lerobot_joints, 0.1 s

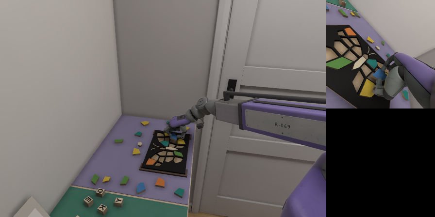R joints 11 72 106 44 -49 -78, 698 -12 30, 14 2 -99, 73 68 12, 6, tips 18 29 104, 18 66 105, 7 33 70, -8 28 64, -17 31 57. Torso joints 701. Base. Camera 93 599 650, 66 -59 -47, -65 -76 2
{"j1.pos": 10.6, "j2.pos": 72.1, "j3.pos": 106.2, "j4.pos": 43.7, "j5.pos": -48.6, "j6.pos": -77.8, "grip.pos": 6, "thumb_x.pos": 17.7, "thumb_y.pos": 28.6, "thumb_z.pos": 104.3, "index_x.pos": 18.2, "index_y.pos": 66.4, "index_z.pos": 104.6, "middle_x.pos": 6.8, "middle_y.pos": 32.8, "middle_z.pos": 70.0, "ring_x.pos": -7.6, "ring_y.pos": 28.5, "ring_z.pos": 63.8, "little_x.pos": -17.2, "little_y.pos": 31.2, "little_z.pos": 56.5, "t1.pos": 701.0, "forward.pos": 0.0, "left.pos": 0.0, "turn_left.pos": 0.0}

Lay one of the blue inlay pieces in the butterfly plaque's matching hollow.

{"j1.pos": 10.7, "j2.pos": 71.6, "j3.pos": 108.3, "j4.pos": 44.0, "j5.pos": -48.5, "j6.pos": -78.5, "grip.pos": 0, "thumb_x.pos": 18.2, "thumb_y.pos": 33.7, "thumb_z.pos": 101.8, "index_x.pos": 19.1, "index_y.pos": 60.5, "index_z.pos": 101.8, "middle_x.pos": 6.7, "middle_y.pos": 32.9, "middle_z.pos": 69.5, "ring_x.pos": -7.7, "ring_y.pos": 28.5, "ring_z.pos": 62.7, "little_x.pos": -16.7, "little_y.pos": 31.3, "little_z.pos": 57.0, "t1.pos": 701.0, "forward.pos": 0.1, "left.pos": 0.0, "turn_left.pos": 0.0}
